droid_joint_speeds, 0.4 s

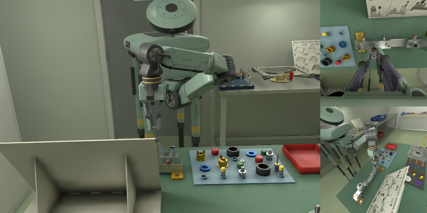R joints -24 120 74 90 59 104 -55, 640 -233 1045, 0 0 -100, -35 -94 0, 14. Torso joints 577. Base. Camera 1548 -451 1425, -92 24 -32, 27 96 -5

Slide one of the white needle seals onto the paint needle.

[0.00, -0.01, 0.01, 0.02, 0.01, -0.02, 0.00, 0.92, 0.000, 0.000, 0.000, 0.000]
